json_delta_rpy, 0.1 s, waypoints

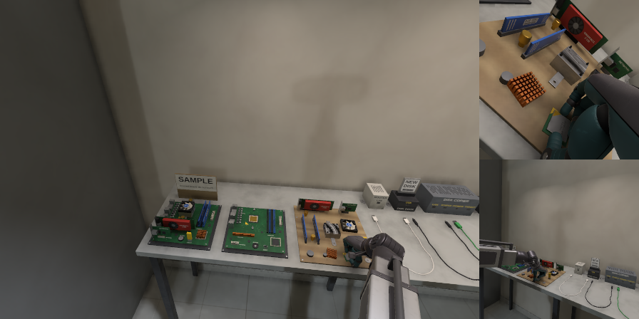R 613 -239 -2, 0 1 -100, 100 4 0, 11, tips 17 26 104, 17 68 106, 6 36 87, -8 32 78, -18 32 70. Base. Camera 43 172 782, 85 1 -52, 2 -100 0

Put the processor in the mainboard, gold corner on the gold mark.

{"arm": {"position": {"x": -0.8, "y": -0.2, "z": -1.1}, "rotation": {"roll": -0.4, "pitch": 0.1, "yaw": 0.9}, "grip": 0.08, "thumb": {"thumb_x": 0.0, "thumb_y": 1.9, "thumb_z": -0.5}, "index": {"index_x": 1.0, "index_y": -3.6, "index_z": -2.0}, "middle": {"middle_x": 0.0, "middle_y": -1.5, "middle_z": -3.5}, "ring": {"ring_x": 0.0, "ring_y": -1.0, "ring_z": -3.5}, "little": {"little_x": 1.0, "little_y": -1.0, "little_z": -3.0}}, "base": {"forward": 0.0, "left": 0.2, "turn_left": 0.0}}
